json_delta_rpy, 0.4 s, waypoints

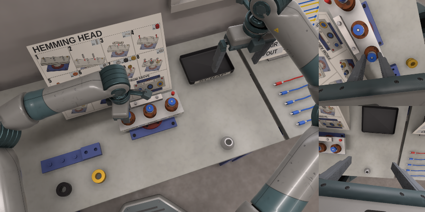R 579 -437 307, 0 0 -100, 0 -100 0, 128. L 551 -53 148, 0 1 -100, -98 21 1, 38. Base. Camera 233 -95 959, 37 -9 -93, -24 -97 0

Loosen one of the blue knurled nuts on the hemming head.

{"right": {"position": {"x": 0.0, "y": 0.0, "z": -0.1}, "rotation": {"roll": -0.1, "pitch": 0.0, "yaw": 0.0}}, "left": {"position": {"x": -0.5, "y": -0.4, "z": -0.7}, "rotation": {"roll": -0.1, "pitch": 0.2, "yaw": -53.9}}, "base": {"forward": 0.0, "left": 0.3, "turn_left": 0.0}}
